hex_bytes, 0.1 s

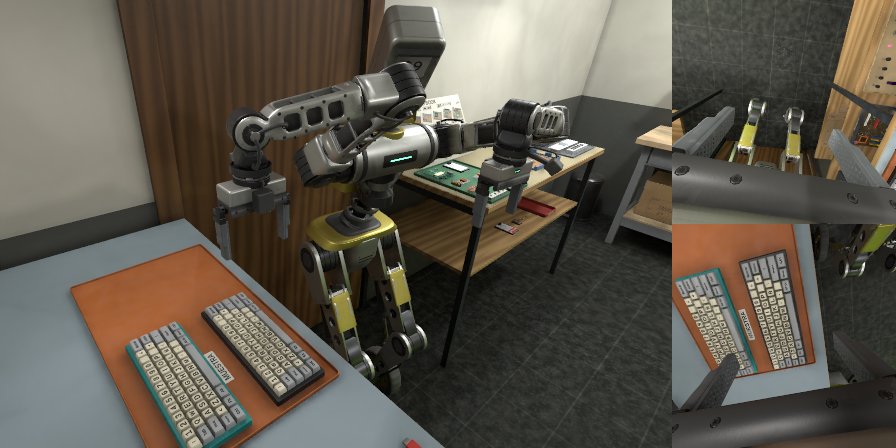R -132 385 634, 0 100 0, 75 0 66, 110. L 358 376 768, 0 100 0, -82 0 -57, 110. Base. Camera 619, 2 47 88, 100 -4 0

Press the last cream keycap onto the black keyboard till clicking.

done
